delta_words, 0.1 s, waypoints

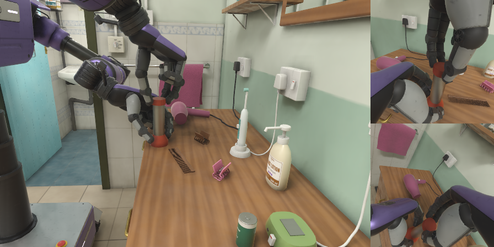R -87 188 808, -1 100 -3, 77 2 64, 39, tips 28 46 218, 42 110 219, 11 111 219, -17 71 102, -38 71 92. L -93 331 811, 43 74 -51, -77 1 -64, 49, tips 32 -45 217, 42 -115 219, 11 -125 218, -18 -75 98, -39 -73 89. Camera 364, 1 33 94, 100 -3 0

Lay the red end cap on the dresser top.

R right 2 near 1 tipaway 1 ccw 6 close 15t501530492i498485496m500486494r499501497l501500498 L down 9 tipaway 1 cw 1 tipleft 1 close 15t497471492i498515496m499513497r500499500l501501500
